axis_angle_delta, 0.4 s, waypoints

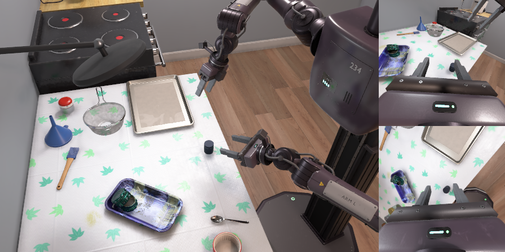R 381 -371 253, 35 -9 -93, -87 -41 -28, 56. L 403 -126 200, 44 -84 -32, -88 -48 4, 64. Camera 849 543 1053, -29 -66 -69, -91 41 -1

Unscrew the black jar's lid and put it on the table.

right position: -0.7 6.1 -7.1; rotation: 0.36 0.26 -0.89 27.7
left position: -3.3 -7.6 -8.0; rotation: 0.89 0.18 0.42 6.5
